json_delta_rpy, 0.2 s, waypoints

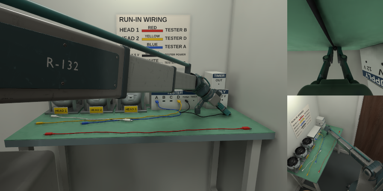R 827 -685 19, 8 -75 -66, 99 10 0, 11. Base. Camera -69 -225 313, 97 -5 -22, -5 -100 -1

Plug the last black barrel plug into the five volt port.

{"arm": {"position": {"x": 0.0, "y": 0.0, "z": 6.0}, "rotation": {"roll": 0.0, "pitch": 0.0, "yaw": 0.2}, "grip": 0.00}, "base": {"forward": 0.2, "left": 0.0, "turn_left": 0.0}}
